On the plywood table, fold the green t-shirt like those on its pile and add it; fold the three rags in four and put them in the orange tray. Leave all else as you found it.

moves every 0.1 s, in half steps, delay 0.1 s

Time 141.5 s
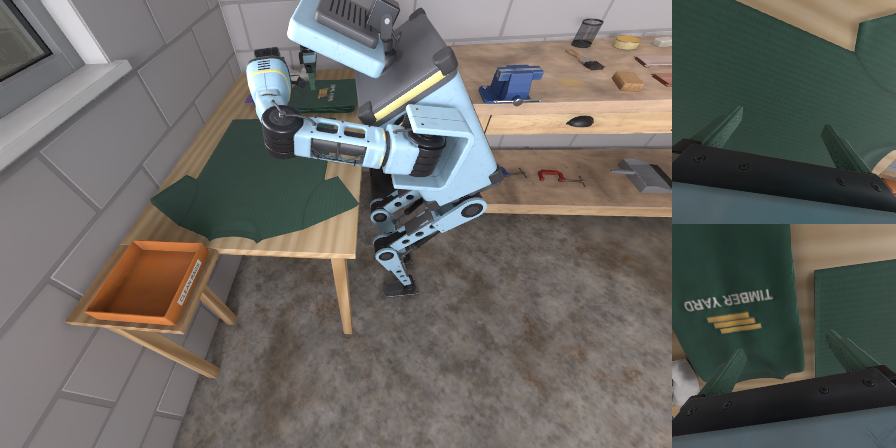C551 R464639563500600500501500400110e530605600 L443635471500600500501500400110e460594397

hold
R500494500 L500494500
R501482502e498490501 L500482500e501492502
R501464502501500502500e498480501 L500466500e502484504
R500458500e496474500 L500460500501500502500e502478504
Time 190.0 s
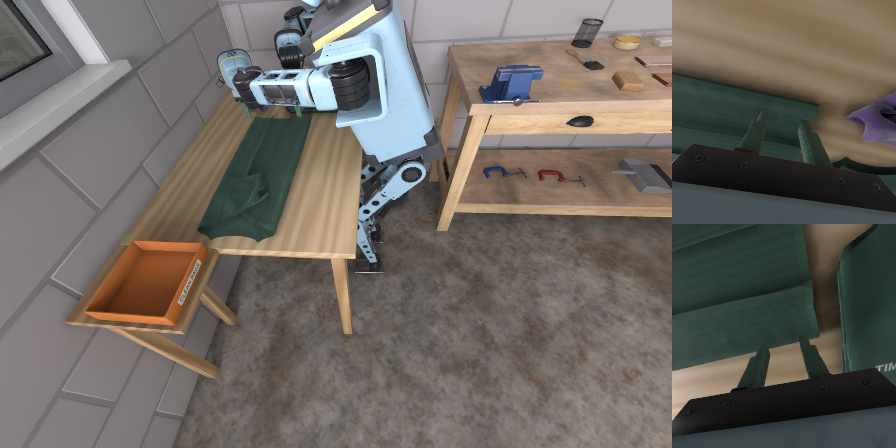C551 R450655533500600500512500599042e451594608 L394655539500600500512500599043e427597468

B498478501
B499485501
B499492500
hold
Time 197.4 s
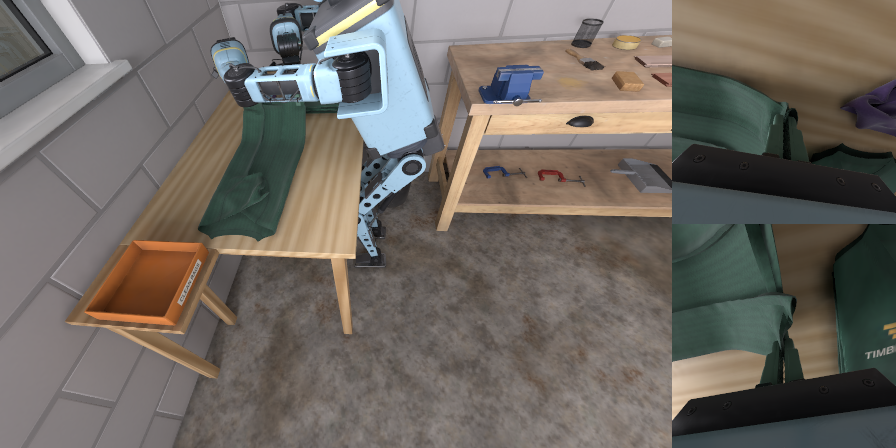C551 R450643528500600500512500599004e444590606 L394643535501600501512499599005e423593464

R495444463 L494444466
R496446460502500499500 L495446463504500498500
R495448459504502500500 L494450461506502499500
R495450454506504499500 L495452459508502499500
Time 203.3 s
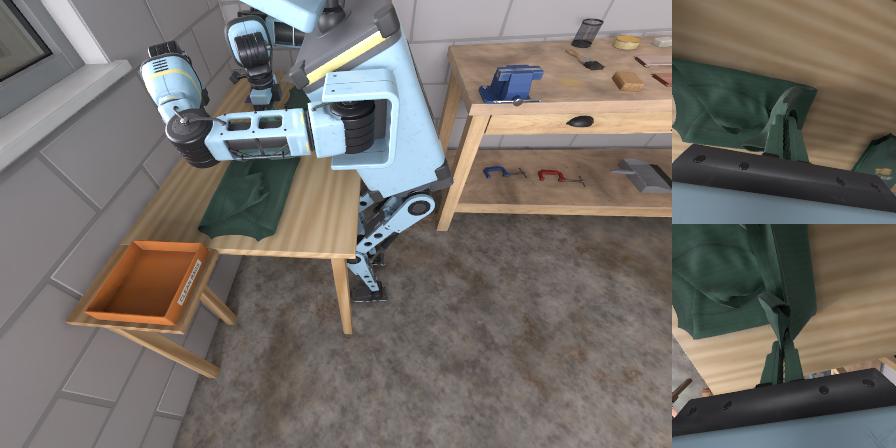C551 R442619448501600507509493599004e426573520 L385619453502599511510489599005e417584381

B500506501
B500505501
B500504501
B500504501
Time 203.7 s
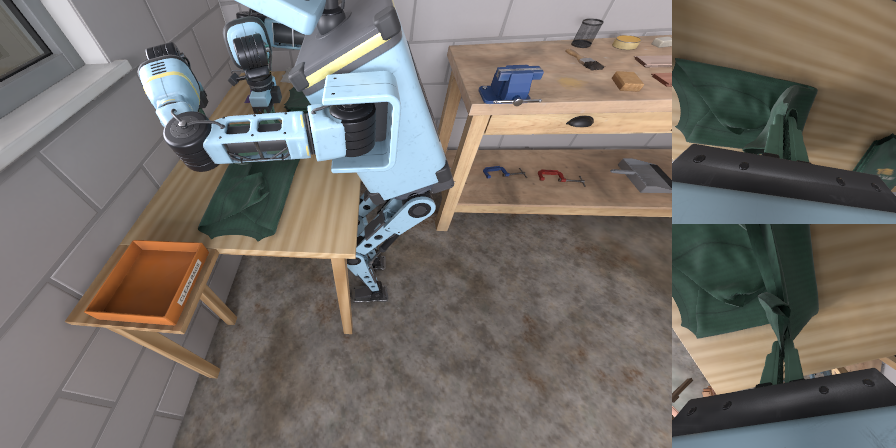C551 R442619445501600507509493599004e426573518 L385619450501599511509489599005e417584378

hold
B500502500
hold
hold
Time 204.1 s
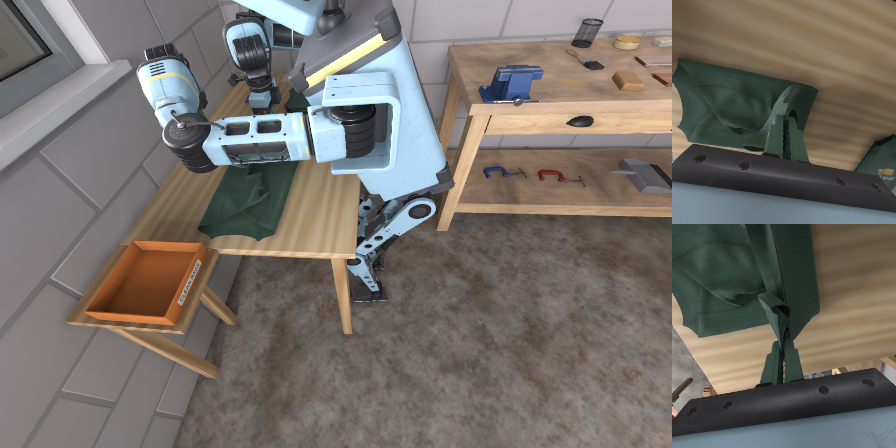C551 R442619444501600507509493599004e426573516 L385619449501599511509489599005e417584376

hold
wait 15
R499502487 L500502489502500499500
R497506473 L496506476504500500500
R495510459498502501500 L494510461506500499500
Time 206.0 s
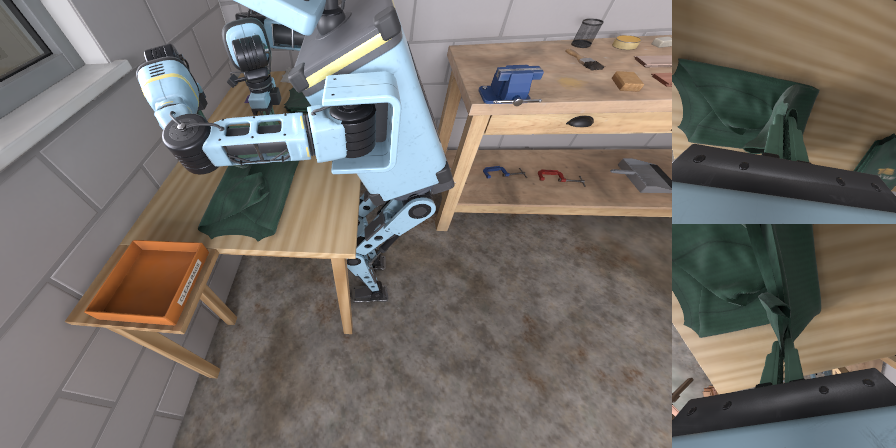C551 R442619443501600507509493599004e425573515 L385619448502599511509489599005e417584375

R492514451 L495514454508502499500
R493518449498502501500 L494518452509502500500
R493518449497502499500 L494518452509502500500
R493520449496502500500 L494520452508502499500
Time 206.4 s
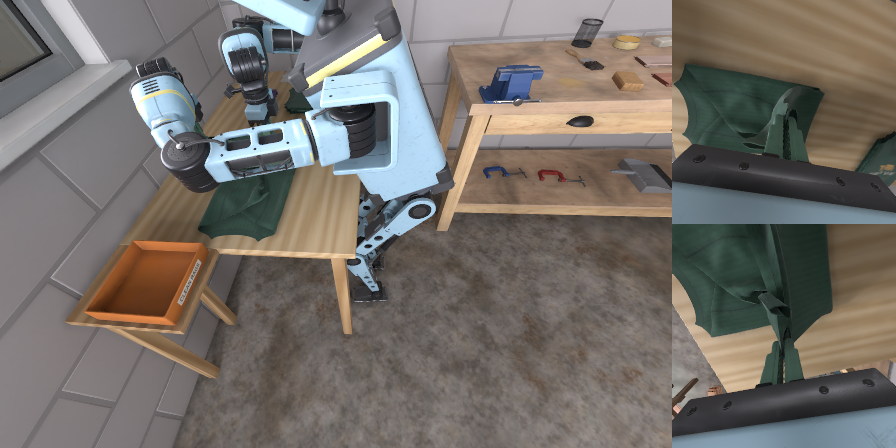C551 R440623432501600506510494599004e425574506 L384623438502598517510483598005e419587365

R493522449 L494522452508500499500
R493524450496502502500 L495524454511500500500
R494526452496502502500 L495526454511502500500
R493526455494500501500 L495528454510502498500
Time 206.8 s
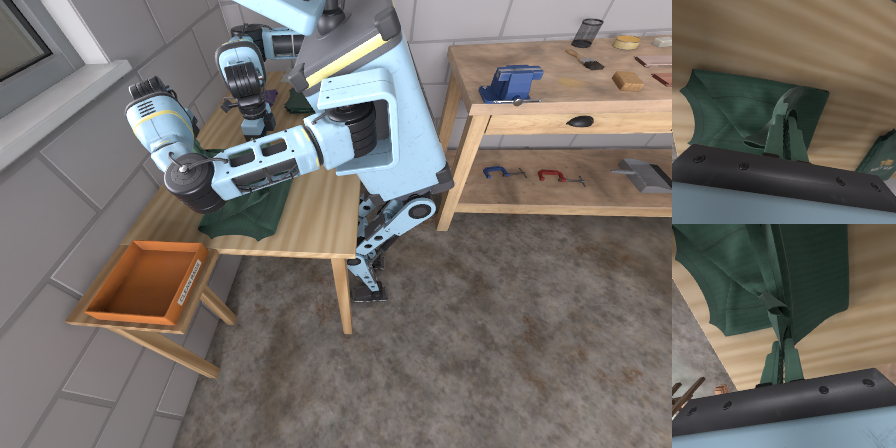C551 R439628421501600503512497599004e425577497 L383628428502597524511475596005e422592354

R494528457492500501500 L496528456510500498500
R495530459492500501500 L495530459513498499500
R496532460494500501500 L496532460513500499500
R496534460494500501500 L496534460511500500500
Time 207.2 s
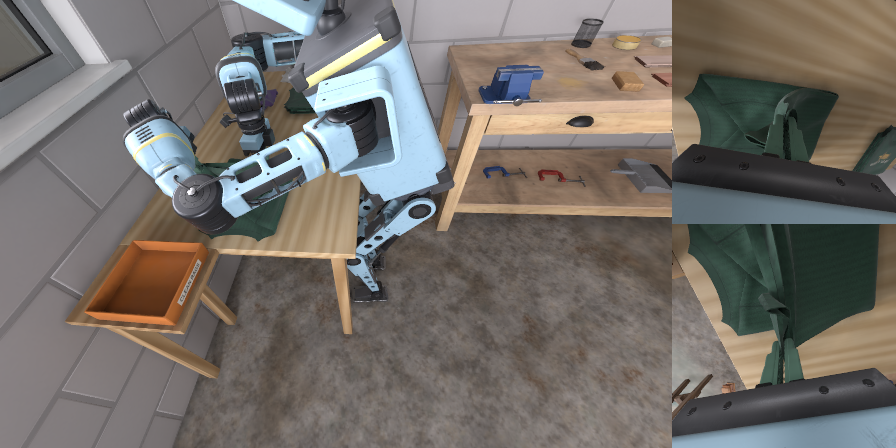C551 R438634412500600499512501599004e426581491 L382634419504594533510467594005e427597344

R496536462492500501500 L496536462511500500500
R495536465492500501500 L497538464511500500500
R496538467492500501500 L497538464513500499500
R496540467492500501500 L496540467512500497500
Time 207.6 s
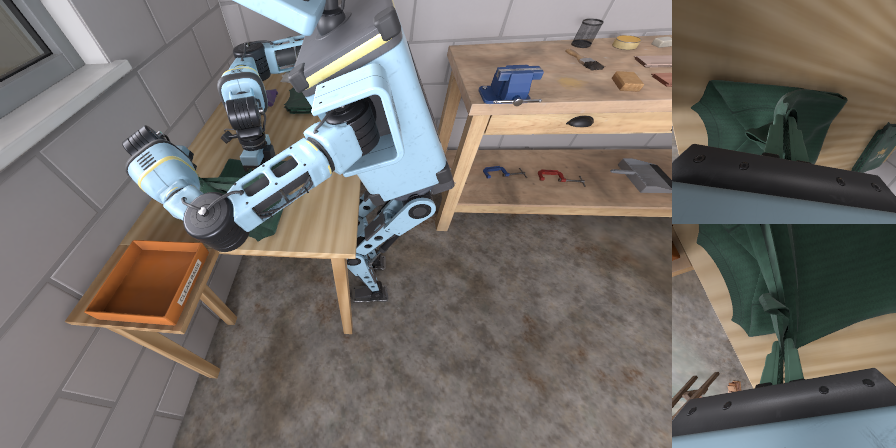C551 R437642404499600494512507599004e427586485 L381642411504591540511459591005e433603336

R495542469492500501500 L497542469512500497500
R496542471492500501500 L498542470511500500500
R497544473492500501500 L498544470511500500500
R497544473492500501500 L499546472511500500500
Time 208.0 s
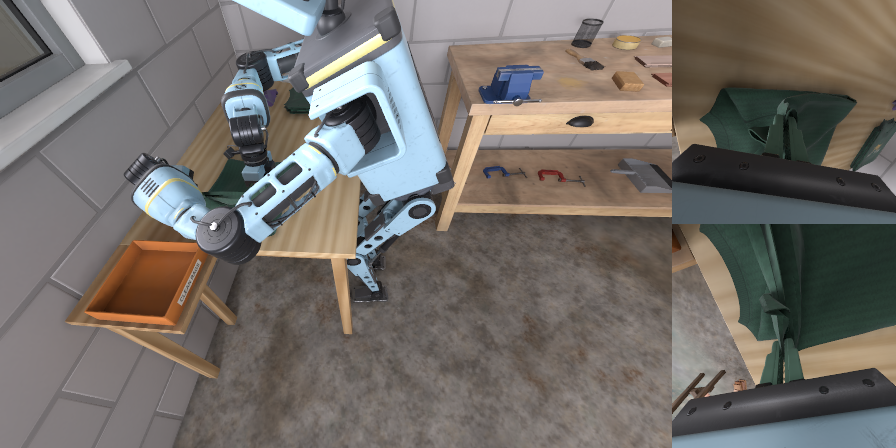C551 R436651397499599488512512599004e429591482 L380651404506587548510452587005e438608331

R498546475492500501500e509540490 L498546477511500500500
R498542481494500501500e510550493 L498540481510498498500
R498536486494500501500e509542496 L498534486508498499500
R498526490 L500526489506500499500
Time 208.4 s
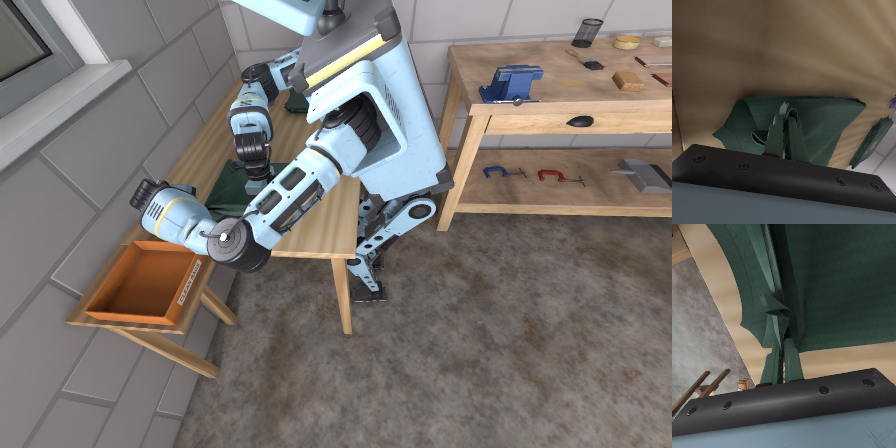C551 R435660393498599483511517598004e430600479 L380660399506583555509445583005e442613329

R499518492496500502500 L500520491
R500510496 L500512496502500499500
hold
hold
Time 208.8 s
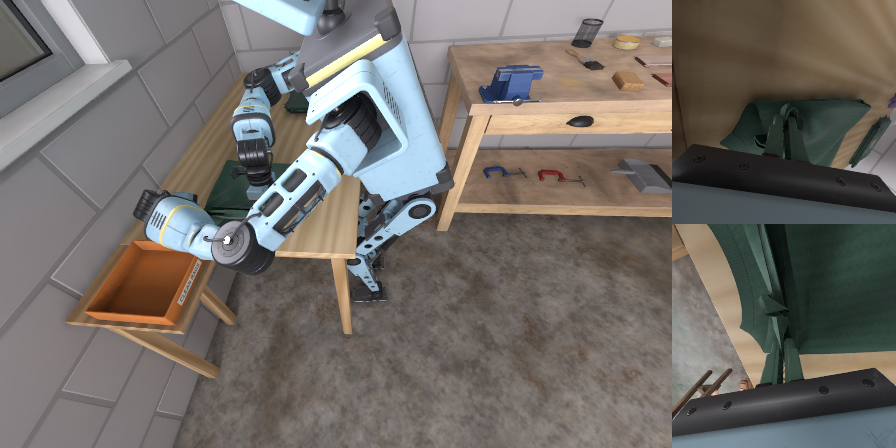C551 R435663391497598481511519598004e431603479 L380664398507582557509443581005e443615329

hold
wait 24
R501506497 L499502498
R500512496500500500526e505518498 L498506496500500500521
Re506520499 L499506494
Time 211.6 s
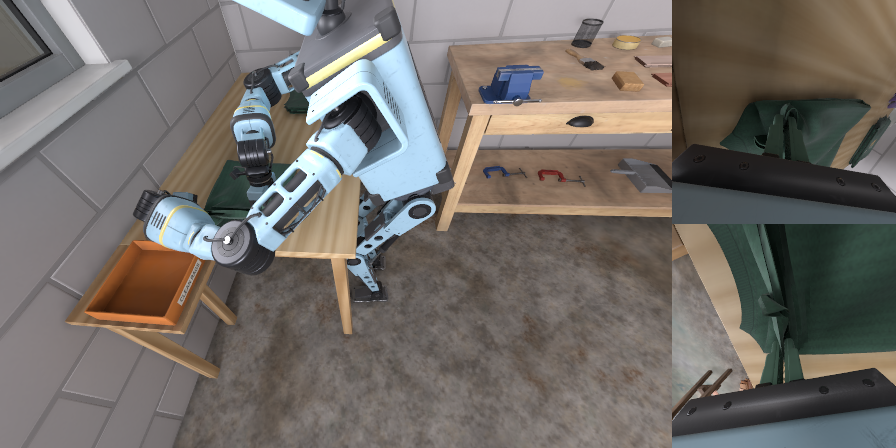C551 R435664391497598481511519598004e432603479 L380664397507582557509443581006e443615329

hold
hold
L500500500
hold
hold
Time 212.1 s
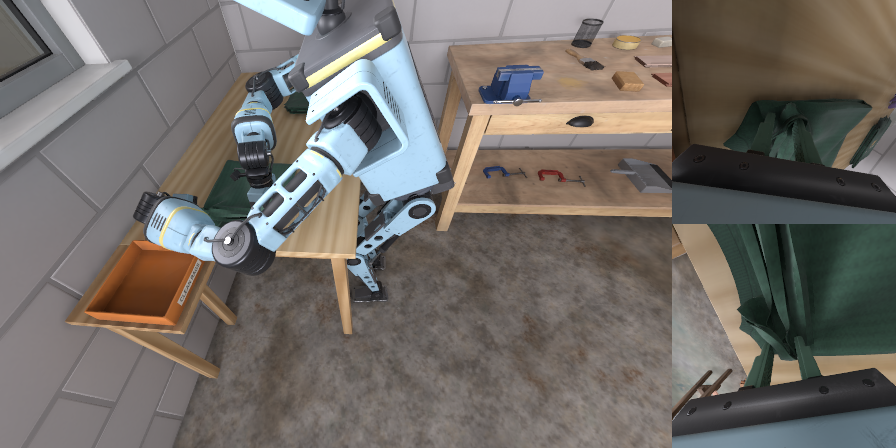C551 R435665391498598481511519598030e432606479 L380664397507582557509443581026e444615329

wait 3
R499502492494500501500 L499502494492500501500
R497502484487500501500 L498504486484500503500
R498500475481500502500 L498504475477500503500
R497500469477500502500 L497504469471500504500
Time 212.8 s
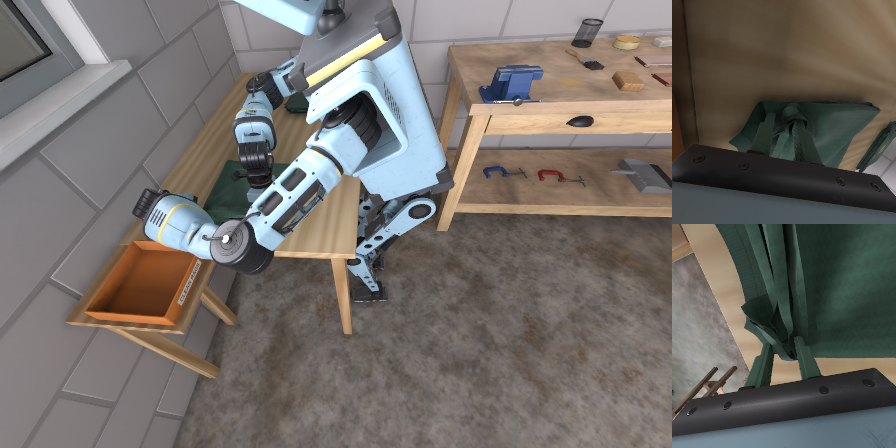C551 R435665388497597475511525596030e432607479 L379665395506586550510449586026e443614329

R495500465473500503500 L495506465467500504500
R494500461471500504500 L495506463467500504500
R496500460471500504500 L495506463467500504500
R496498462471500504500 L496502462469500503503
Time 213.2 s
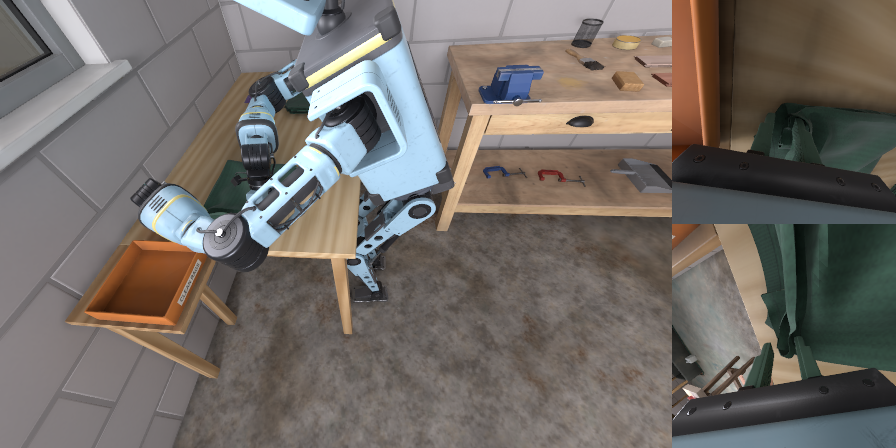C551 R434665380495590457510544589030e433611482 L378666387503596529511471595026e441610329

R498490470470500502500 L497490469473500503500
R497482477470500502500 L497478473478500501500
R498472486475500502500 L496462482485500500500
R499464494482500504503e494498520 L500454489489502500504
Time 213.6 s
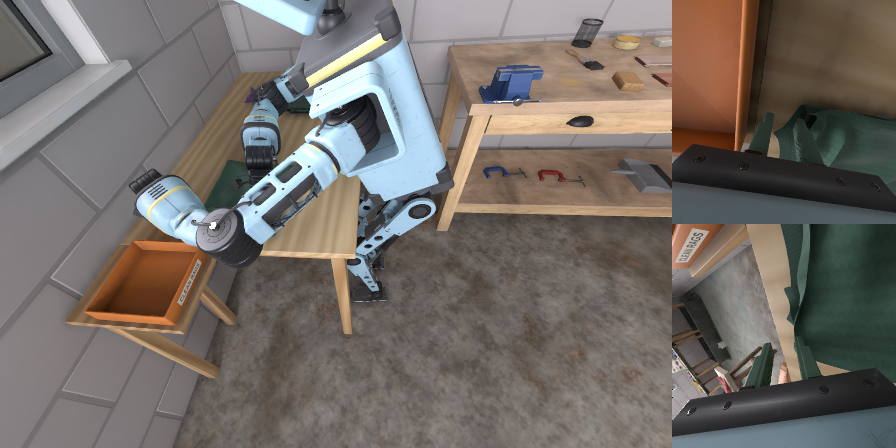C551 R433662374493579439509562578030e434616485 L378663380501599511511489599029e439606329

R501458506501500502500 L500450500492502501500
R502456519519500498500 L500452509494500501500
R505460531526500495500 L502460519496500500500
R505468541527500497504 L503466523496500500504
